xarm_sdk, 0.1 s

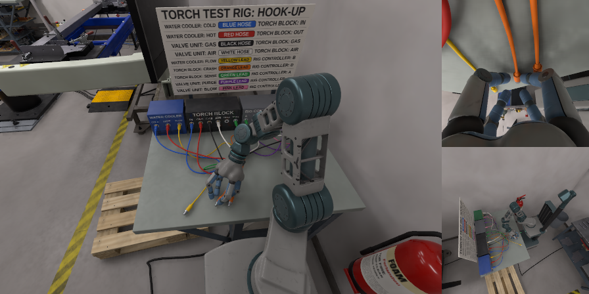R 342 131 33, -46 42 -78, -88 -15 44, 34, tips 0 -27 157, 26 0 157, 0 26 157, -26 0 157. Base. Head -6 49. Camera 18 155 687, 66 -7 -75, -10 -100 0
arm.set_servo_cartesian([341.6, 130.6, 33.1, 150.5, 26.5, -94.3])
arm.set_gripper_position(178)
arm.move_thumb(0.0, -26.6, 157.4)
arm.move_index(26.5, 0.0, 157.4)
arm.move_middle(0.0, 26.1, 157.4)
arm.move_ring(-26.3, 0.0, 157.4)
base.move(0.0, 0.0, 0.0)
head.move(-5.7, 48.6)

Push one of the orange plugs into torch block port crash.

arm.set_servo_cartesian([345.2, 135.3, 33.0, 150.6, 26.6, -94.3])
arm.set_gripper_position(180)
arm.move_thumb(0.0, -27.2, 157.8)
arm.move_index(26.5, 0.0, 158.1)
arm.move_middle(0.0, 26.1, 157.8)
arm.move_ring(-26.0, 0.0, 157.7)
head.move(-5.8, 48.6)
